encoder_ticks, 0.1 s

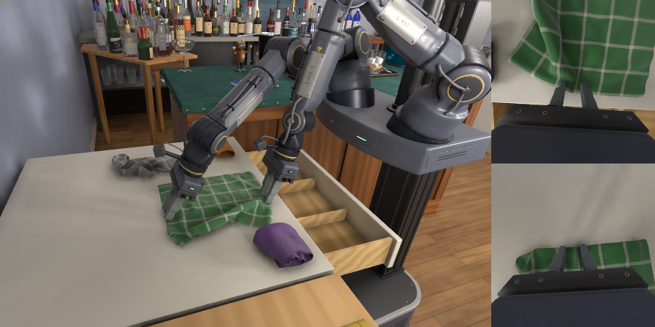R joints -20 96 -14 29 -27 39 43, 735 25 796, 47 -4 -88, -9 -100 0, 29. L joints -39 71 -28 107 -34 -3 57, 468 49 796, 31 -3 -95, -9 -100 0, 28. Torso joints 585. Base. Camera 837 680 1301, -37 -79 -49, -91 41 4
1816,3146,1893,2375,1736,2489,2539,29,1601,2858,1728,3262,1665,2010,2693,28,585,0,0,2048

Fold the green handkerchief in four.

1819,3150,1897,2365,1739,2497,2532,25,1603,2860,1728,3261,1665,2009,2693,24,584,0,0,2048
